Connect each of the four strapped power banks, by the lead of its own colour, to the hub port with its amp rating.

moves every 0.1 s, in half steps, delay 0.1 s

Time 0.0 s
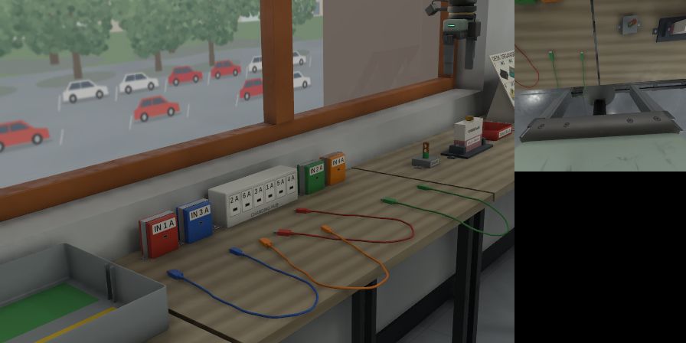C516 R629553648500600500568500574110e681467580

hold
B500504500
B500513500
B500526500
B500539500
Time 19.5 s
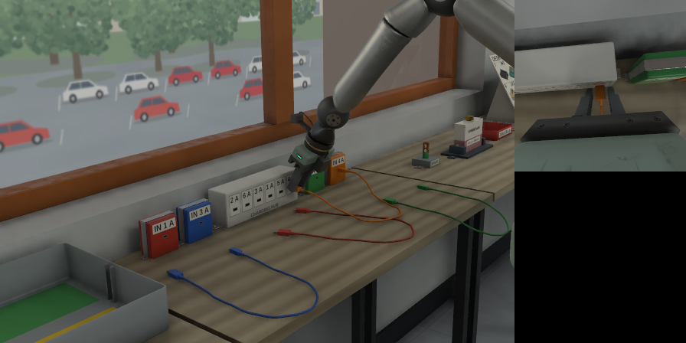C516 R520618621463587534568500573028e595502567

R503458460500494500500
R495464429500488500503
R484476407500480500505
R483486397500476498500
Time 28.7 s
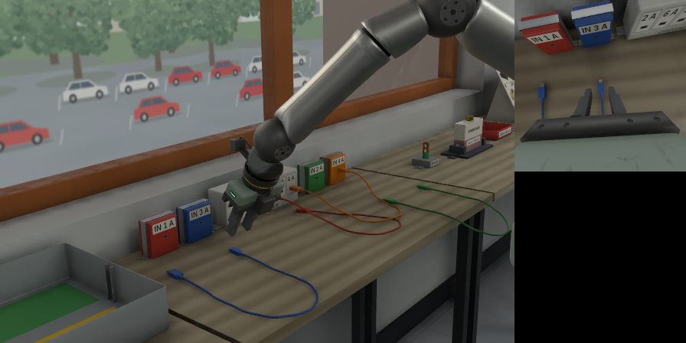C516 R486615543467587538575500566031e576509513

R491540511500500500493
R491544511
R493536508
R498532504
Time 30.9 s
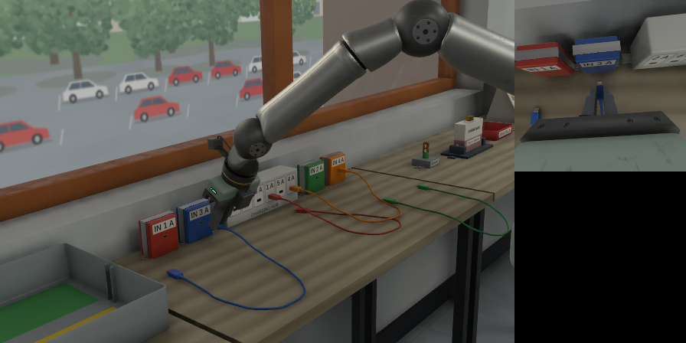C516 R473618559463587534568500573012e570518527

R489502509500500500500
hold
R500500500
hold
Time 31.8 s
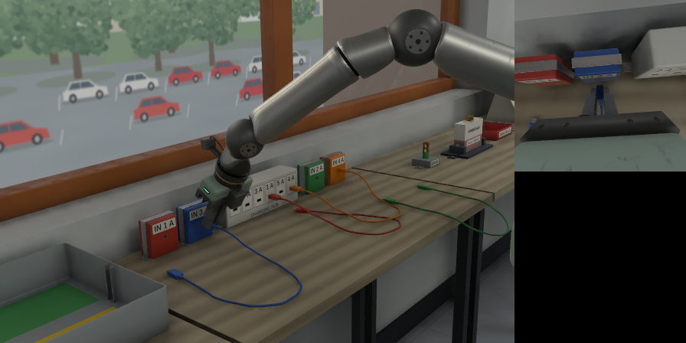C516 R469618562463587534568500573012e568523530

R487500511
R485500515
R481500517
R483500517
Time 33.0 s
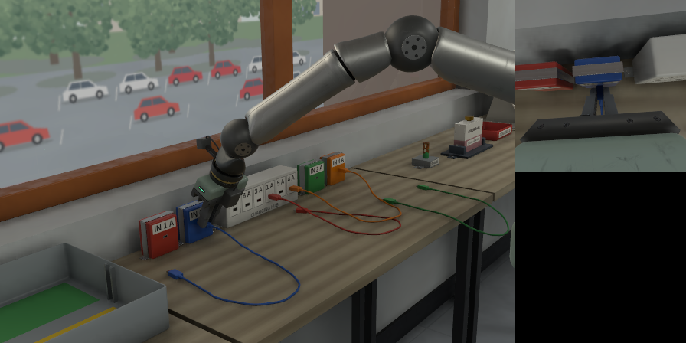C516 R467618564463586534568500573012e568525531

hold
hold
hold
R500496500
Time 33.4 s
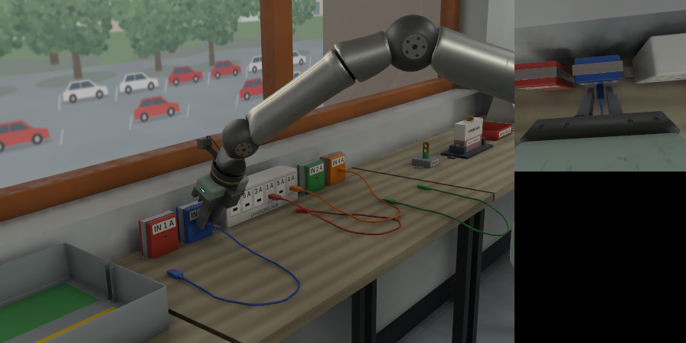C516 R467618563463586534568500573023e568524531

R503480492
R501464478500502500504
R493460449500504500500
R483470425500506498504
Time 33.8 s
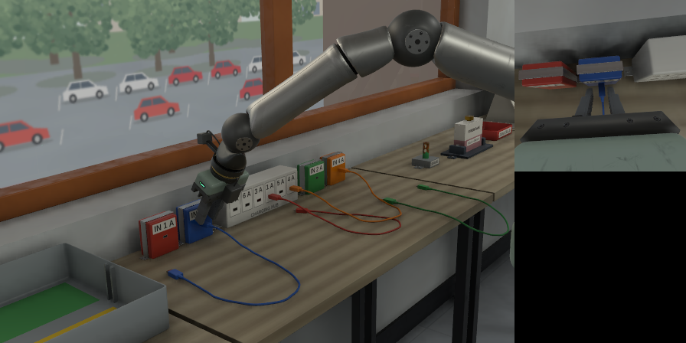C516 R468614561463586534568500573027e569522530

R478482412500508498500
R478492408500508500503
R478500406500508500500
R476508406500510500500
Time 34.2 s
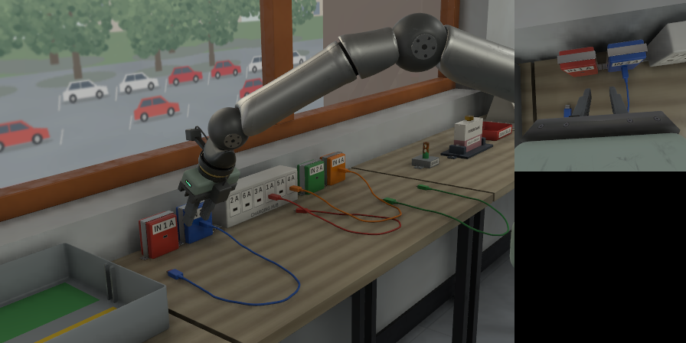C516 R464609543466587536572500569034e567524519

R478520412500508500500
R481524421500506500500
R484520443500506502500
R488516463
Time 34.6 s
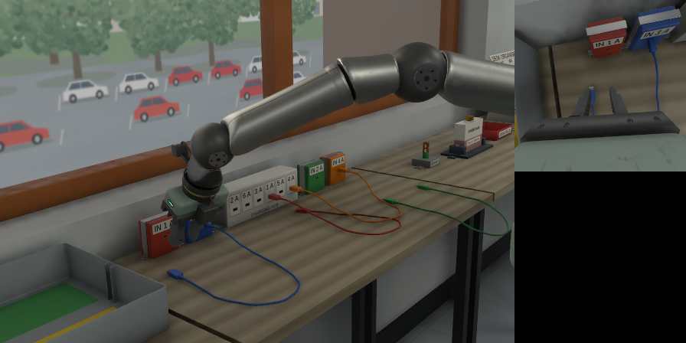C516 R459613523468587538576500565034e564537509

R495508482
hold
R500500500
hold
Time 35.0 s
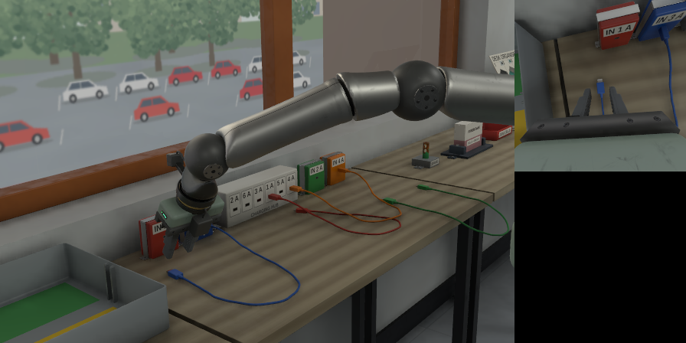C516 R458615518468587539577500564034e563542506

R500504502500500500497
R496520506500498500500
R489538511500496500500
R489542511
R493538508500498500500
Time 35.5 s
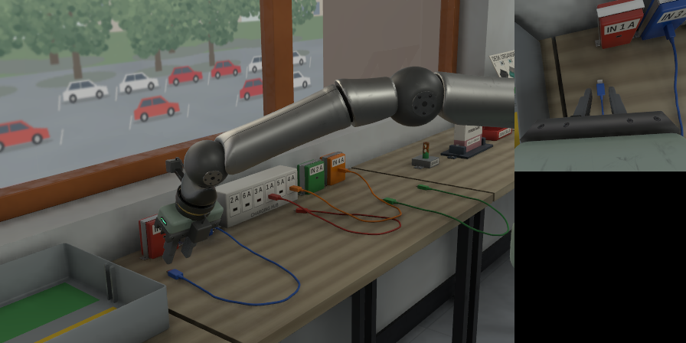C516 R456619519467587538576500565031e563546507

R498532504500498500500
R498524502
R498514500
hold
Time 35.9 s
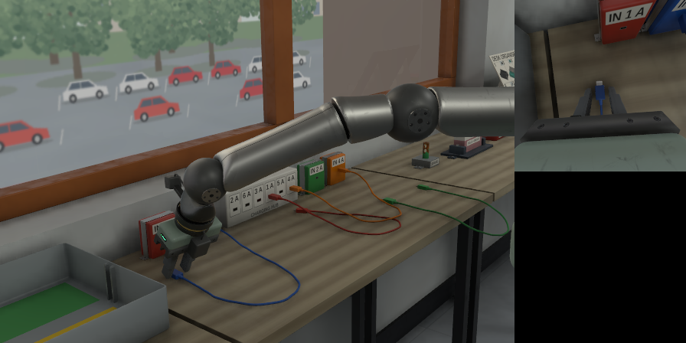C516 R456626521467587538576500566031e562552508

hold
R502500500500500500469
hold
hold
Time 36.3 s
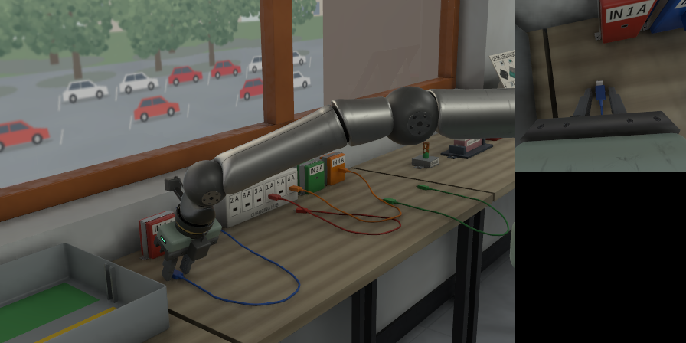C516 R456627520467587538576500566026e562552508

hold
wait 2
R504474500
R512446507500498500500
R528430528
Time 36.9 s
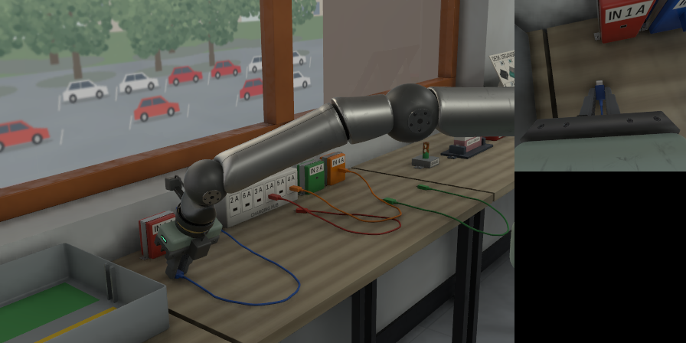C516 R456625521467587538576500566017e562550508

R545434553500498498500e526380528
R555450572500498498500
R561472582500498500500
R564490586500496500500
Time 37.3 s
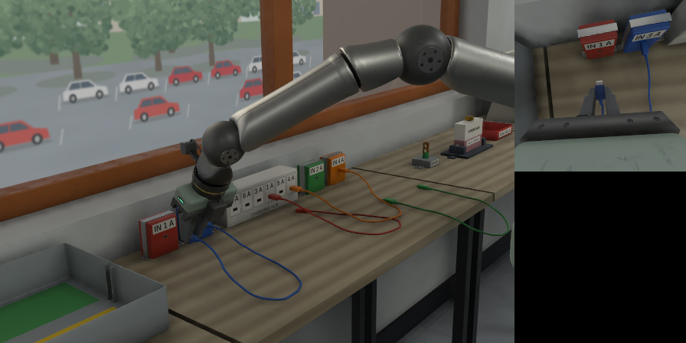C516 R465611531466587537574500567017e567525513

R564496588
R564502588500496498500
R564504586
R564504588500496500500
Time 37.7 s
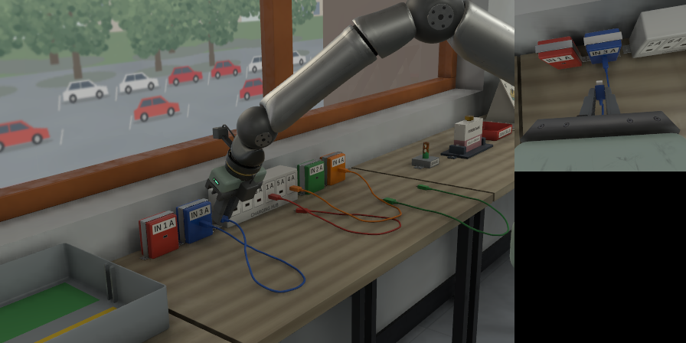C516 R479610551465586536572500569017e575510521

R564502588500496500500
R564502588
R564502586500496500500
R564504586
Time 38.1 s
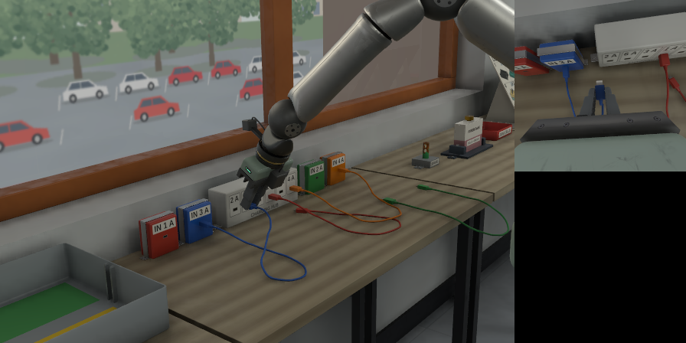C516 R493611570464586535570500571017e581502530

R561506584500496498500
R539524571
R520542555
R497536538
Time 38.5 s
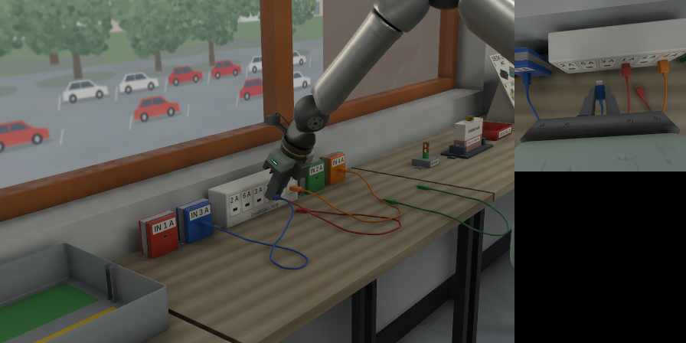C516 R505613588464587534568500573017e585499542

R486518525
R489508511
hold
hold
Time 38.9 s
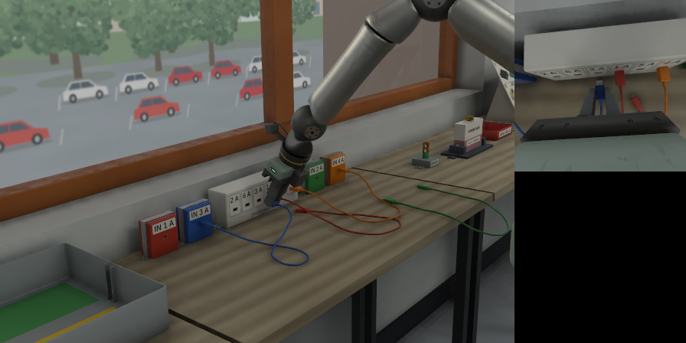C516 R504619595464587534568500573017e583504546

hold
R491498507
R483498515
R483500517
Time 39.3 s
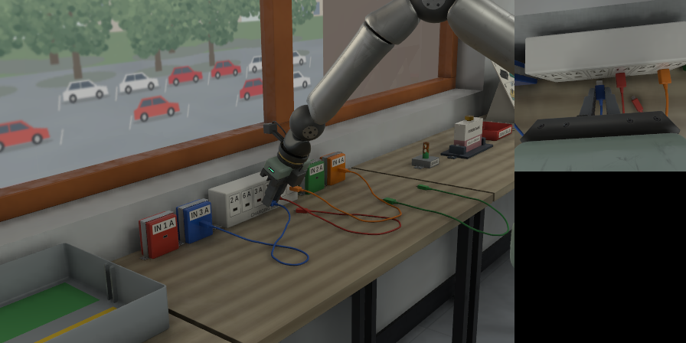C516 R503618596464587534568500573017e583504547

R485498513500498502500
R485500513
R483498517
R481498517
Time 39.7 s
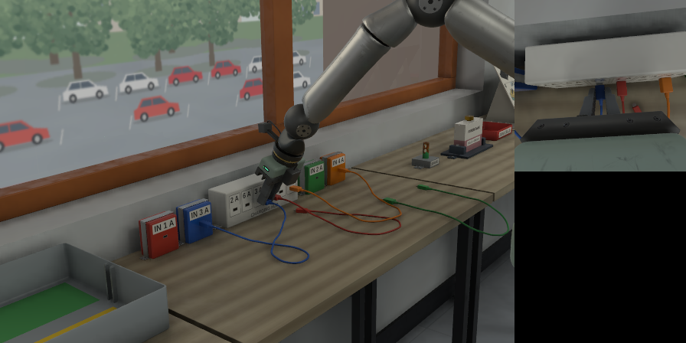C516 R500618598464587533568500573017e582506551

R479500519
hold
hold
R491498507
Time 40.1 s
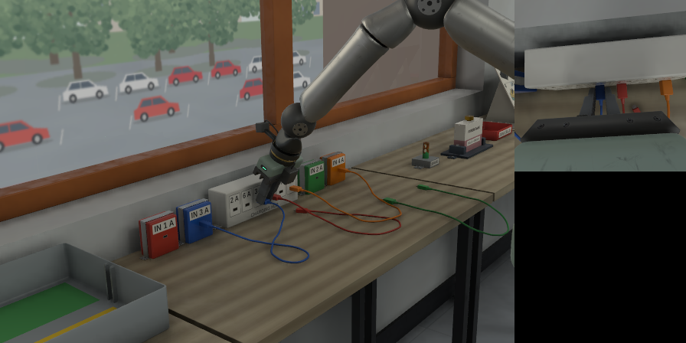C516 R499618598465588533568500573017e582507552

R500498500
R502498498
R502498498
hold
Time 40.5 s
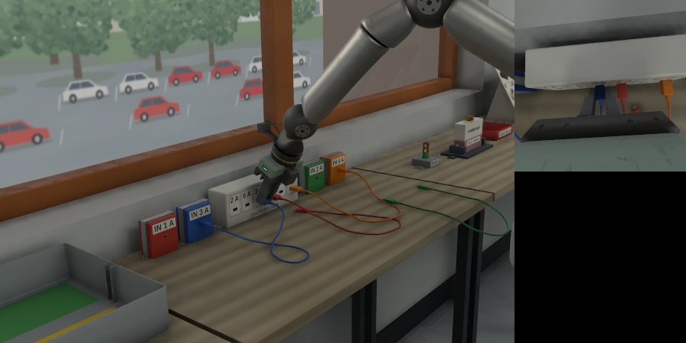C516 R499618598463586534568500573017e582507551

hold
R502498498500500500511
hold
hold
hold
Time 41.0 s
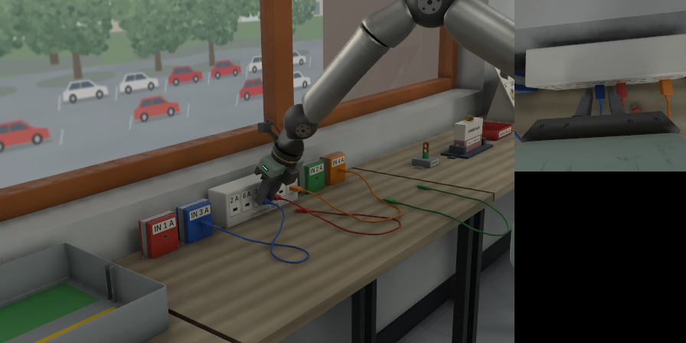C516 R500618598463586534568500573028e582506550

R504490498
R510472497
R526460500502492500500
R546462507502480502500
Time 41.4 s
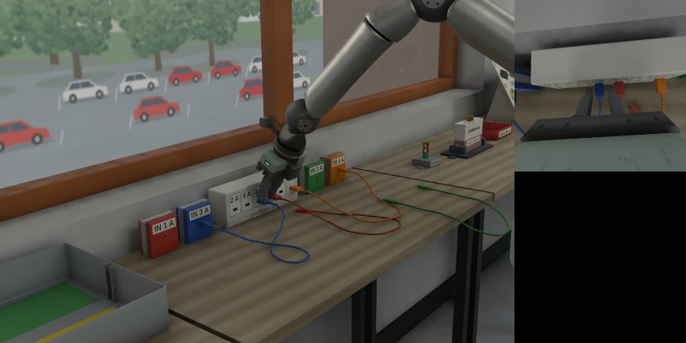C516 R501614598462586534567500574028e584504550

R561474512502472506503
R565488514504468506500
R563504512504468504500
R563520514502470504500
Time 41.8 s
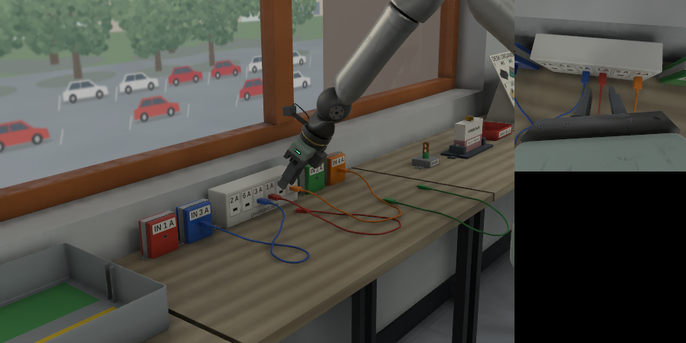C516 R515609600453584527550500587031e596494556

R553526512502476504500
R538522507502484504500
R522516503500490502500
hold
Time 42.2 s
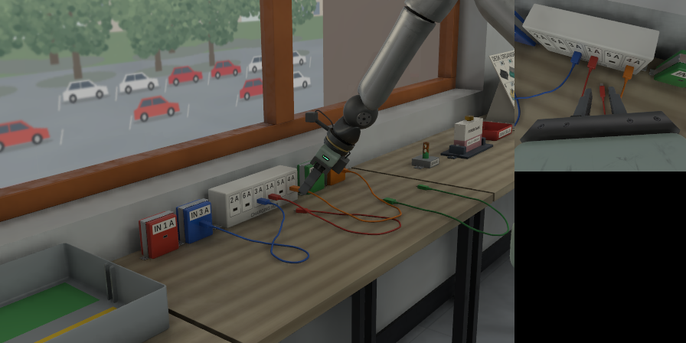C516 R525614602446582520535500594031e604493566

hold
hold
R500500500500500500500
R496512502500500500495
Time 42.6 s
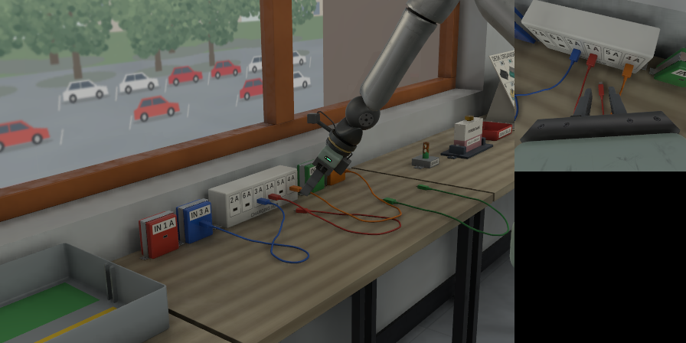C516 R525615603446582519534500594031e605493568

R490530505
R486542505
R488540503e460528491
R492534503e467524490
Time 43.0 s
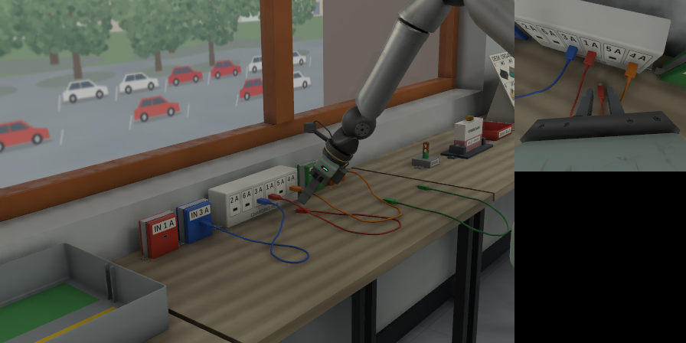C516 R523621604446582519534501594026e601498568

R496528502502498500500e476520494
R500518502
hold
hold
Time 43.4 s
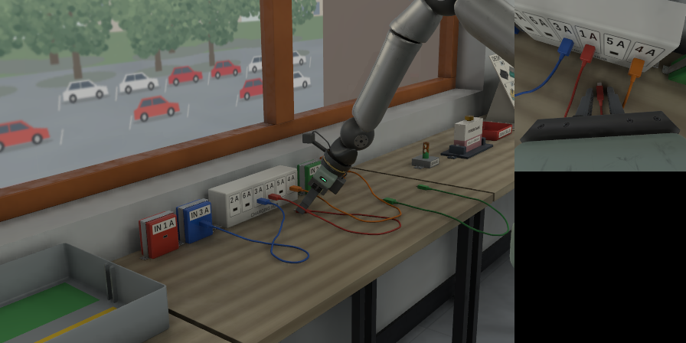C516 R523627604446582519533500594026e595502567

hold
R500500500500500500474
hold
hold
hold
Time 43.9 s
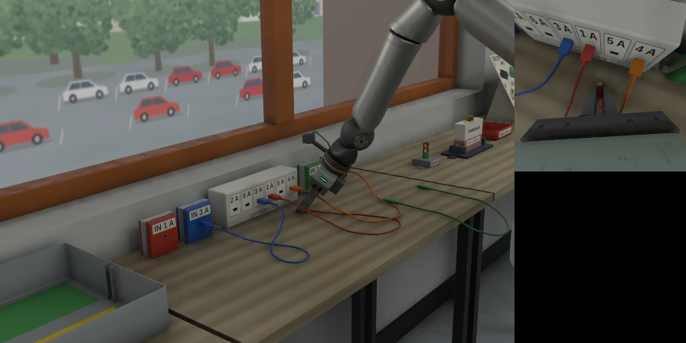C516 R523627604446582519533500594012e595502567

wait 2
R500476494500502500500
R497450488500504500500
R480436473500506500500
R461436457498508500500
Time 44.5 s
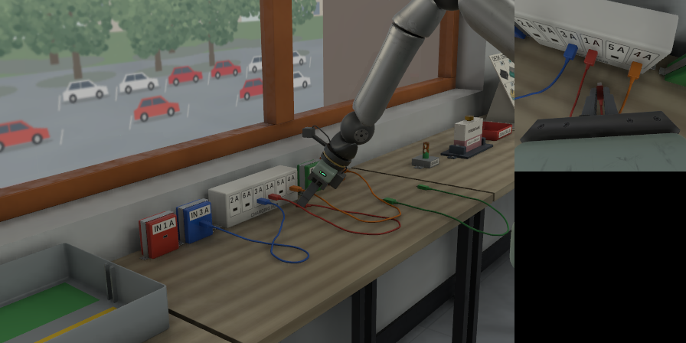C516 R522621603446582520535500594012e597498565

R442448440500508500500
R432468433500510500500
R426486431500512500500
R429494429500514500500
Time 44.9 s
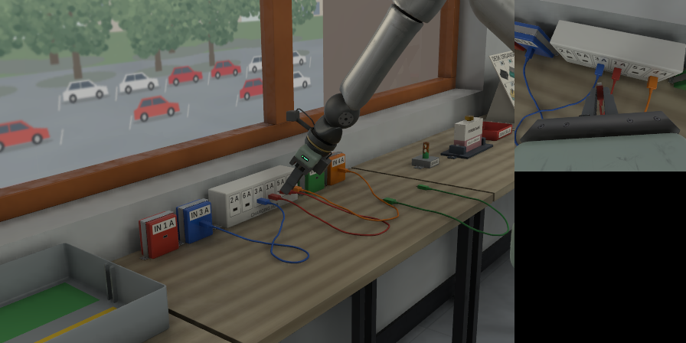C516 R511610591448582523541500591012e595493553

R429500427502514500500
R427502429502512500500
R427502429500512500500
R427502429500512500500
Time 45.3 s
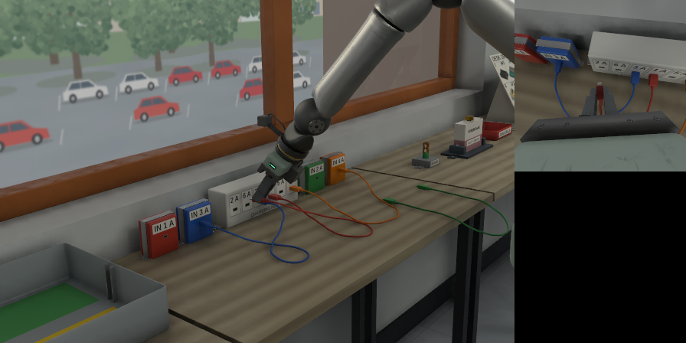C516 R494610574450582529550500587012e584499534

R427502427500512502500
R427502429500514502500e465546450
R428502431502514500500
R429502429500512500500
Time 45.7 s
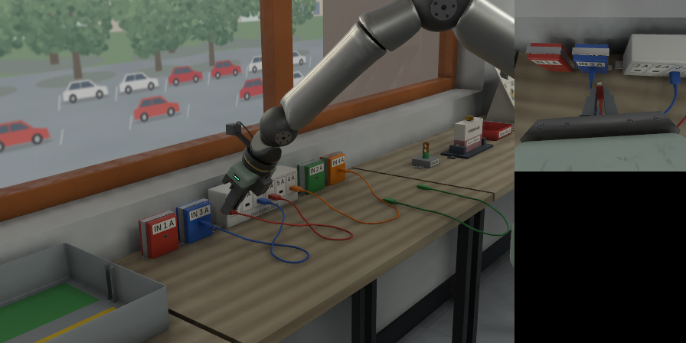C516 R478610558453582533558500581012e576508521

R427504427500512500500
R428508433500512502500
R441526454500508502500
R455540483500504500500
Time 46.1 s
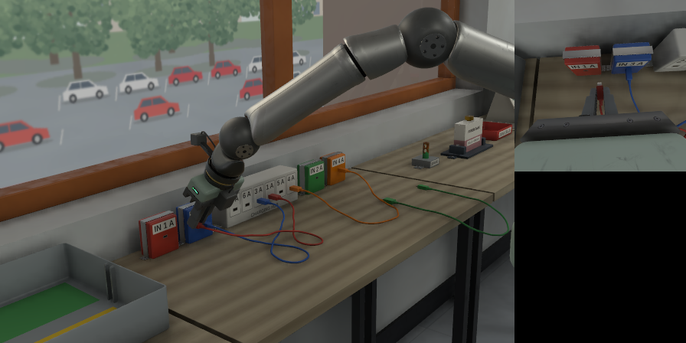C516 R462611543457582538566500575012e568523513

R468534504500502500500
R477516513
R489504511500500502500
hold
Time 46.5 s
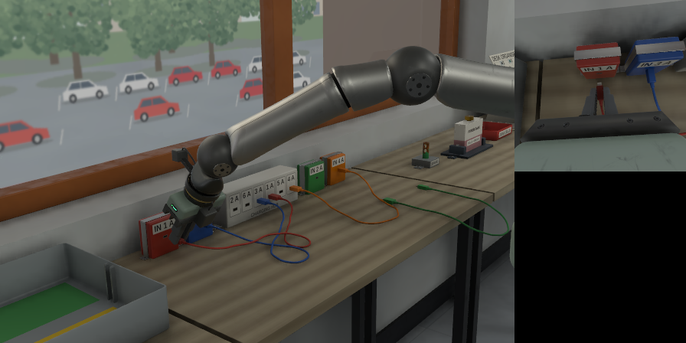C516 R454618541458582539568500573012e563537514

hold
hold
R491500507
R483500515
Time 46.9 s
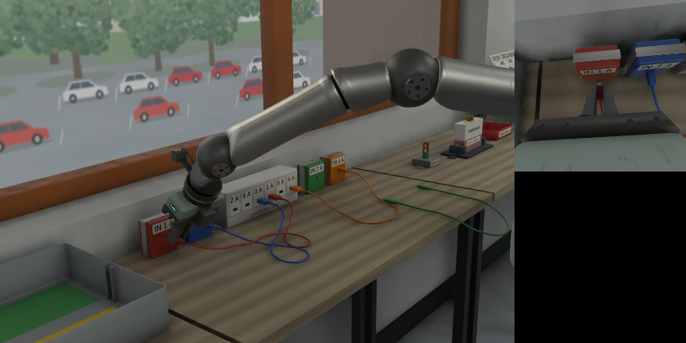C516 R454618542458582539568500573012e563538514

R483502517
R485498515
R487500513
R485500515
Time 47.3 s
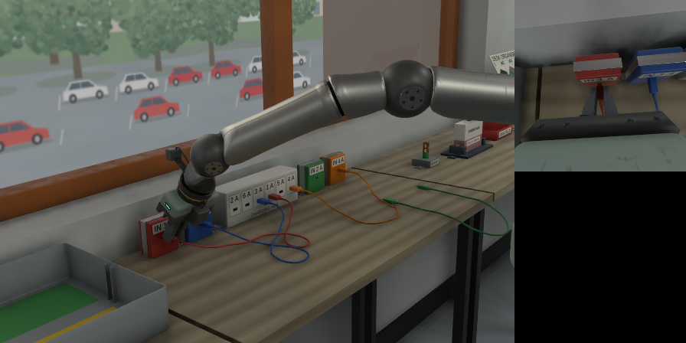C516 R451618545458582539568500573012e562543518

R481500519
R477500520
hold
hold
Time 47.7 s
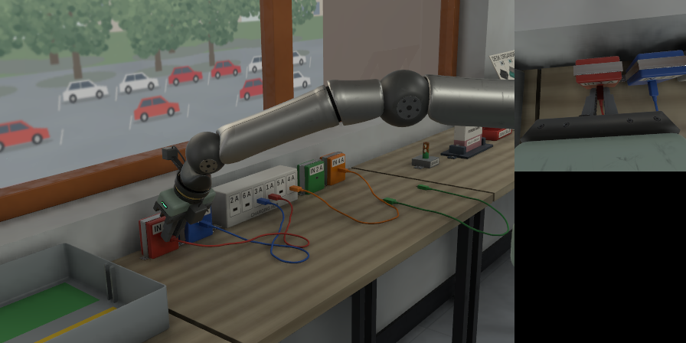C516 R450618546460583538568499573012e561548520

R491500507
R500500500
R502500498
hold
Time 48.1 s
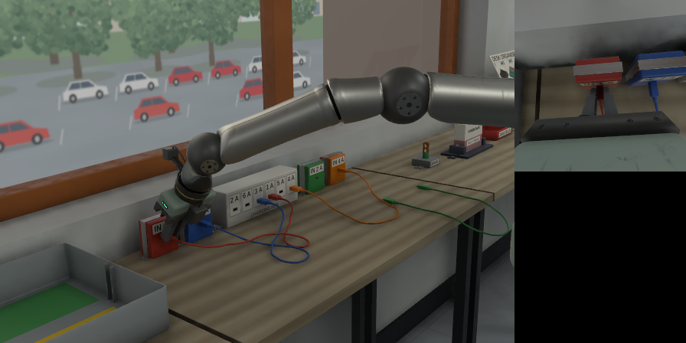C516 R450618546458582538568500573012e561545519

hold
R502498500500500500511
hold
hold
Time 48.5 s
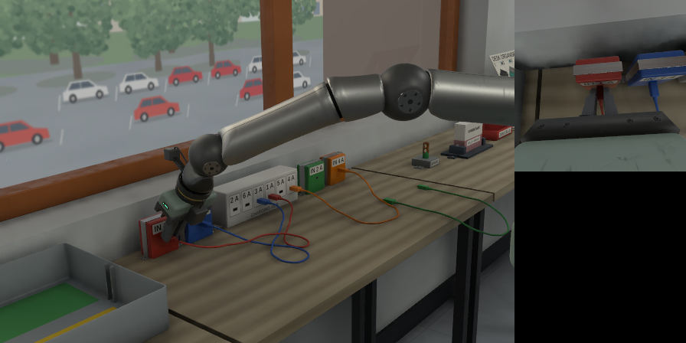C516 R450618546457582539568500574012e562544518

R502500498
R502498498
R510478501
R524460506
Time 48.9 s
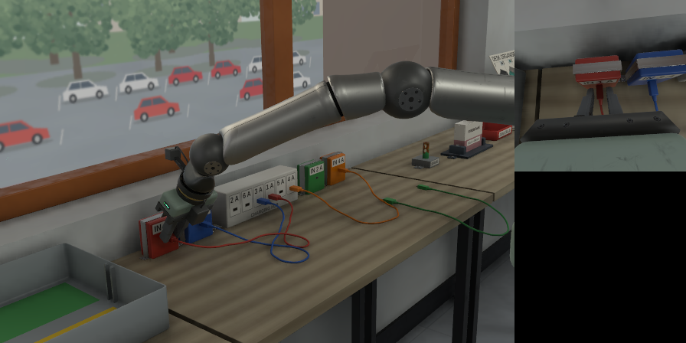C516 R451618545458582539568500574023e562543518

R551458519500502500500
R578470537500502498503
R591482548498502498500
R595492550
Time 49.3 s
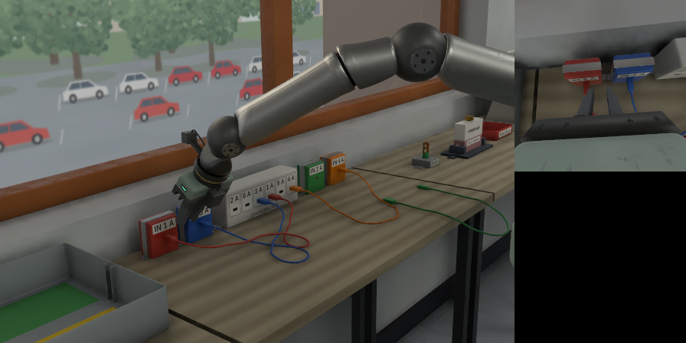C516 R461610550458582539568500573025e568524516

R595500550498502498500
R595500548498502496500
R593502550498504496500
R593502550498504498503
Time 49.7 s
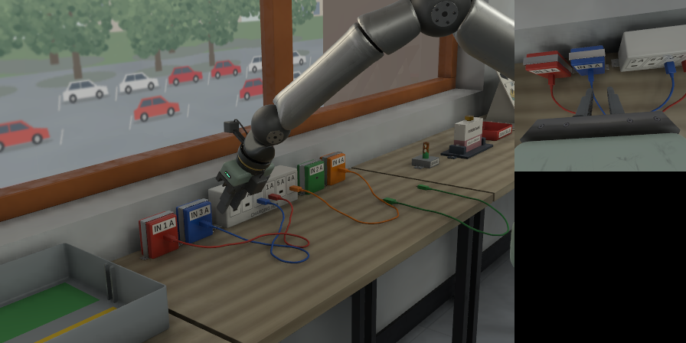C516 R482609561459583538569501572026e577507518

R595502550
R595500548500502498500
R593500548498502496500
R591502548
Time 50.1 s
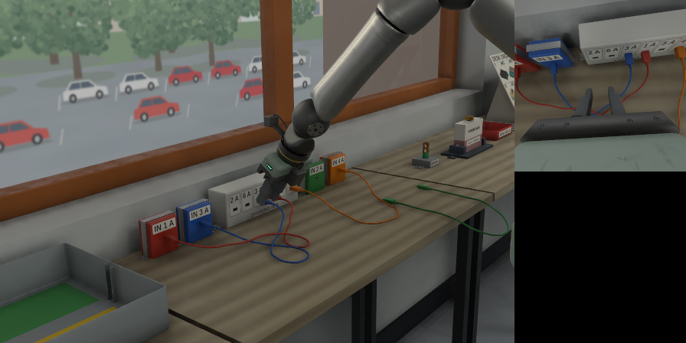C516 R503609572461583539571500571029e584497520

R593502550498502498500
R593500548498502498503
R593500550500504498500
R593500550500504498500
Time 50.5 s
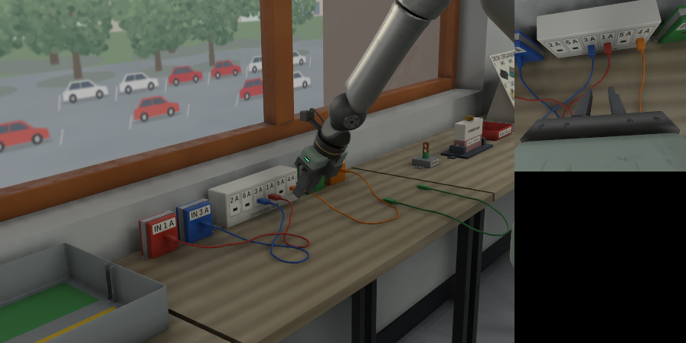C516 R524609583462585538571501570032e592489526

R591500548498502498500
R595500550
R593502548498502498500
R591502548498502498503e535484540
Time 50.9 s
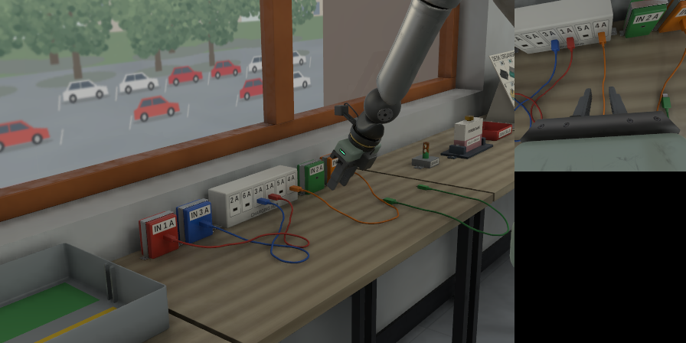C516 R545609595464585538572500569032e599484534

R593506550498502498500
R593510548498502498500
R589518546
R581522543500502498500
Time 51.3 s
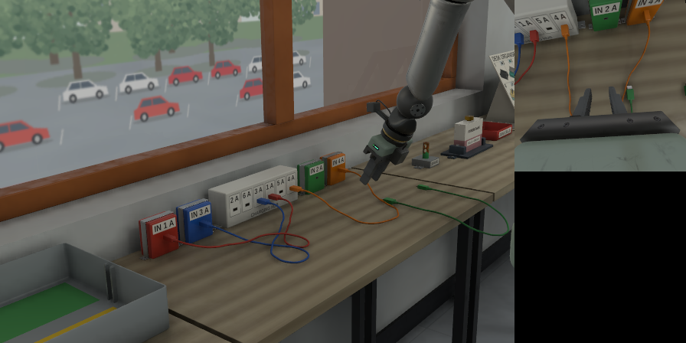C516 R566610605465586537573500568032e607481544

R562520532
R541516521498502500500
R519510511
hold
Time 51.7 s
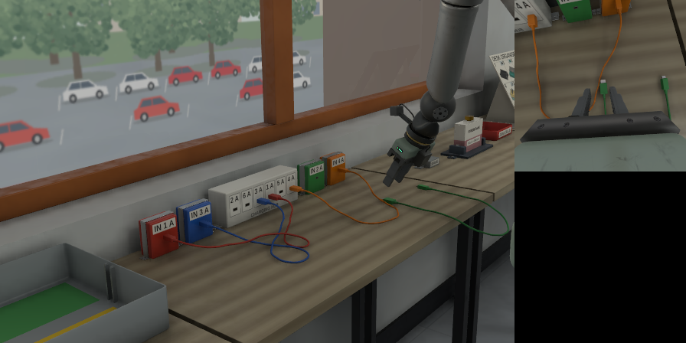C516 R580615613466587537574500567035e609483552

R500500500
hold
R500502502500500498494
R494518506
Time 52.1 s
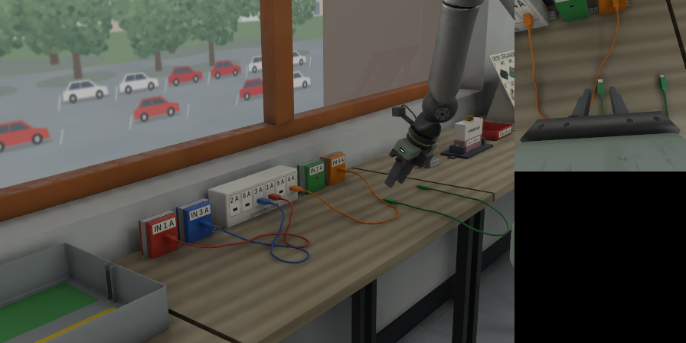C516 R580615613466587537574501567035e609483553

R489536509500500500496e455534509
R491542509e451538511
R493536508e463534512
R498528506e473526508
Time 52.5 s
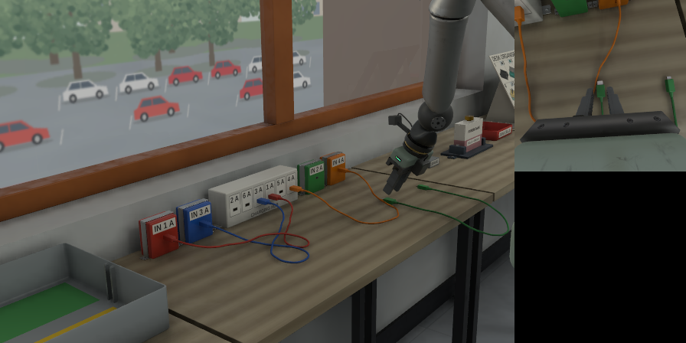C516 R579621615467587537574500567025e602489555

R500522502e480520505
R500512500e488512503
Re496504502
hold
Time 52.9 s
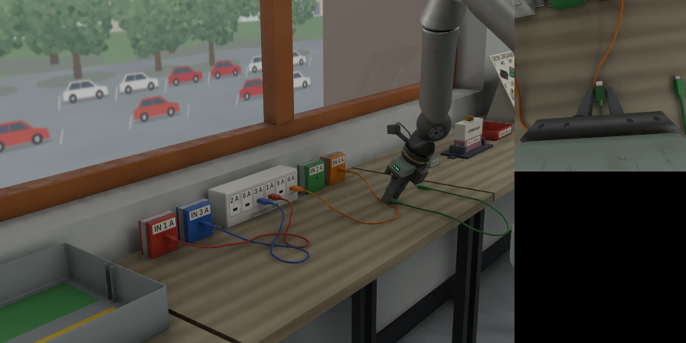C516 R578626616467587537574500567025e597493556

R500500498500500500475
hold
hold
hold
